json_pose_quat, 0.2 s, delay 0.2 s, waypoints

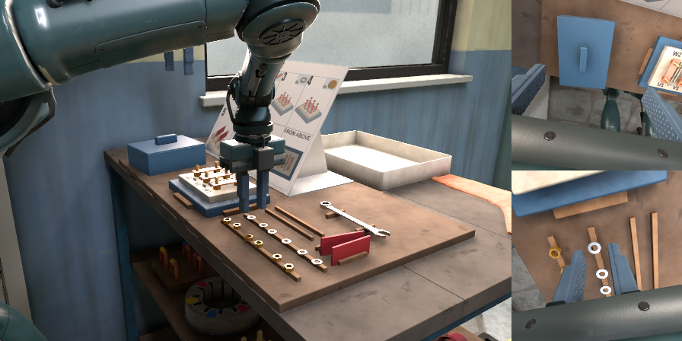R 467 -81 51, 0 0 -100, 100 0 0, 26. L 498 321 266, 0 0 -100, 0 -100 0, 110. Base. Camera 79 -711 355, 50 81 -31, 85 -53 0
{"right": {"position": [0.467, -0.081, 0.051], "rotation": [0.000, 0.708, 0.706, -0.002], "gripper": 0.026}, "left": {"position": [0.498, 0.321, 0.266], "rotation": [0.000, 1.000, 0.000, 0.000], "gripper": 0.110}, "base": [0.000, 0.000, 0.000]}

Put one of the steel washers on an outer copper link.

{"right": {"position": [0.466, -0.081, 0.047], "rotation": [0.000, 0.709, 0.705, -0.002]}, "left": {"position": [0.499, 0.320, 0.266]}}
